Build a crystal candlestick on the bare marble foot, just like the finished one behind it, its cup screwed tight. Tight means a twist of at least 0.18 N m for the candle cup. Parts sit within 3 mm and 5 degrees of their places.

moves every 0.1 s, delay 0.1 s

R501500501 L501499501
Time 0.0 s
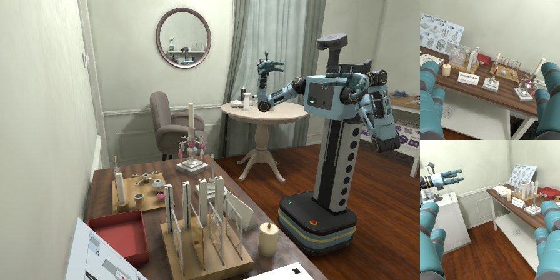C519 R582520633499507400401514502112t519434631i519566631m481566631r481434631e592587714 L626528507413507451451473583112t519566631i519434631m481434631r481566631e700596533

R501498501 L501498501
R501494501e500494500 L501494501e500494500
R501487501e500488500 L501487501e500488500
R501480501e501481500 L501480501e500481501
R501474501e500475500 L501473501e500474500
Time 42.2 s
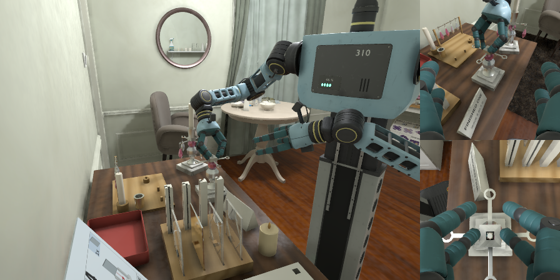C519 R500586465523579443407500463034t519475631i519524631m481520630r481480631e545537547 L543561433428537559563500578112t519566631i519434631m481434631r481566631e652567383

Rm500502499r500498499
Rm500503500r500497500
R500493503m500505501r500495501
R498483509m500506502r500494502
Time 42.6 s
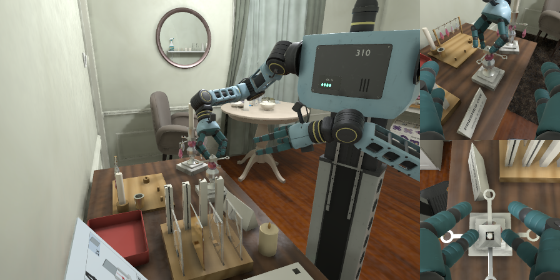C519 R500585465523579443407500463041t519472631i519528631m481522629r481478629e545537547 L543561433428537559563500578112t519566631i519434631m481434631r481566631e652567383

R493471516500501500500
R488462520500503500500
R476464514499510499500t500498500i500501500m500503501r500497501
R461475500497520499500
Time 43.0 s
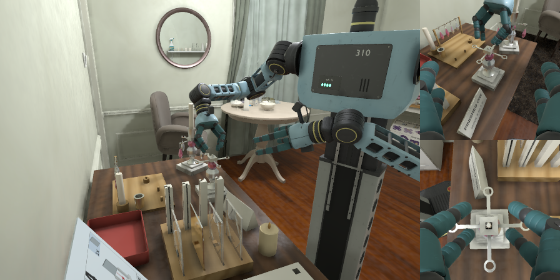C519 R498578469522579442406500465041t519472631i519529631m481528631r481472631e546536548 L543561433428537559563500577112t519566631i519434631m481434631r481566631e652567383

R447488485496530499500r500498500
R438498474495536500500i500501500e476503490
R434503469495539501500e474502489
R433505467494540502500e472501487
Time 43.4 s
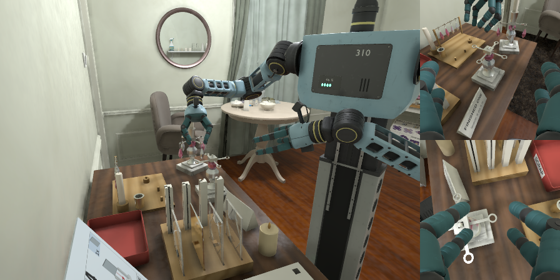C519 R480572465503576435400501496044t519470631i519529631m481530631r481470631e538536545 L543561433428537559563500578112t519566631i519434631m481434631r481566631e652567383

R435509468494541503500e472501486
R438515469494542503500e472503483
R443526472494543504500e476511478
R449537475495543505500e485527469
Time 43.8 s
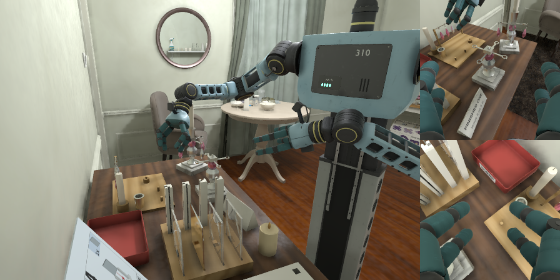C519 R460576455477573436406501535044t519470631i519530631m481530631r481470631e531536541 L543561433428537559563500578112t519566631i519434631m481434631r481566631e652567383

R457547477495539506500
R465552478496534506500
R474550480497525505500
R482542483498515503500
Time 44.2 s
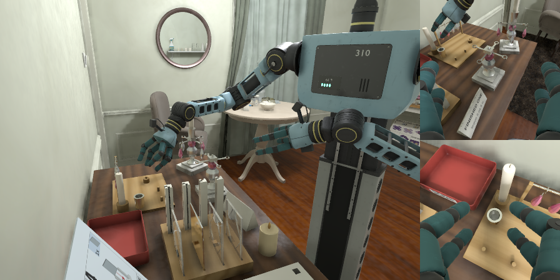C519 R444589448448569449430501572044t519470631i519530631m481530631r481470631e527547529 L543561433428537559563500578112t519566631i519434631m481434631r481566631e652567383

R490529488499508502500
R496516493
hold
R501501499
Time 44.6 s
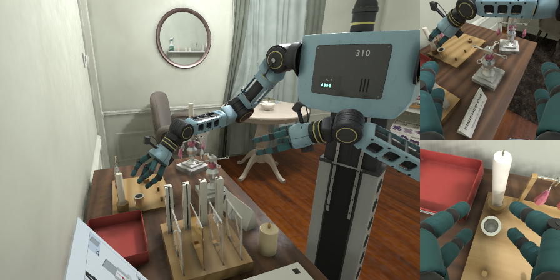C519 R438601444440566455441501581044t519470631i519530631m481530631r481470631e529556518 L543561433428537559563500578112t519566631i519434631m481434631r481566631e652567383

hold
hold
R497509498501500501500
R493519497
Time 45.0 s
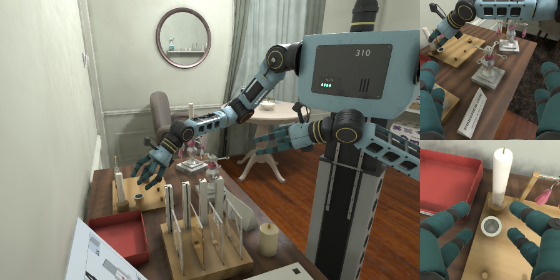C519 R438601443440566456441500581044t519470631i519530631m481530631r481470631e529556518 L543561433428537559563500578112t519566631i519434631m481434631r481566631e652567383

R491526495
R491526494
R493522494
R494516495
